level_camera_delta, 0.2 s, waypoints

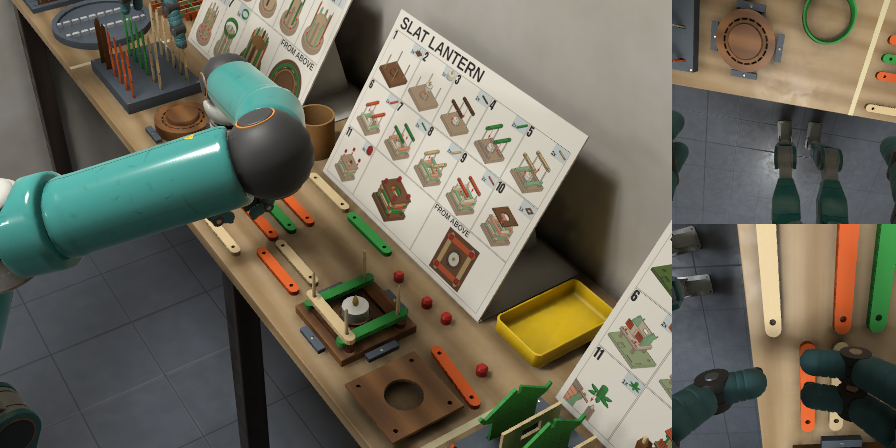R -143 880 1074, 1 100 -1, 84 0 53, 19, tips 0 -19 130, 12 17 131, -12 17 131. L -284 690 1327, 0 100 0, 63 0 -77, 126, tips 0 75 145, 12 -74 147, -12 -74 147. Base. Camera 953, 0 64 77, 100 0 0

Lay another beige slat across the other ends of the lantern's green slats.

R465524543501500500501i500500500m500500500 L500500500
